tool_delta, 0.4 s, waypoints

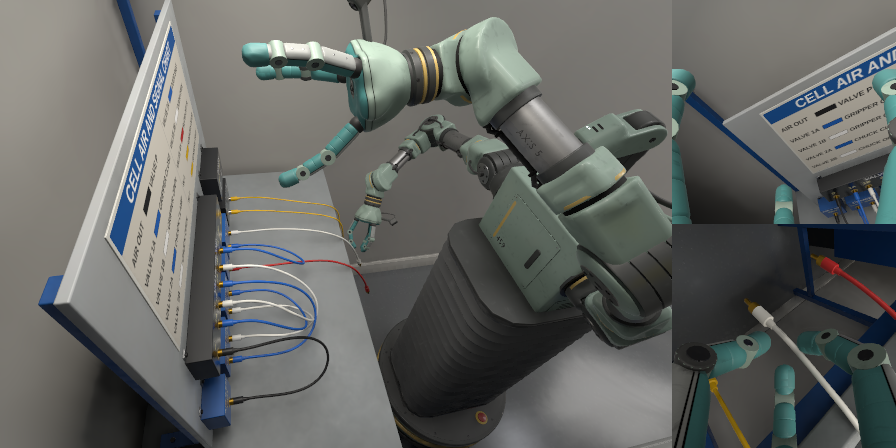R 163 945 760, -20 76 -62, -56 -60 -57, 26, tips 0 -21 147, 18 10 147, -18 11 147. L -54 196 348, -96 17 -21, -21 0 98, 142, tips 0 82 147, 71 -41 147, -71 -41 147. Base. Camera 1732, 6 74 67, 100 -8 0

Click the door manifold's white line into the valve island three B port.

R499491533499500499500i500500500m500500500 L500500500 B500500500
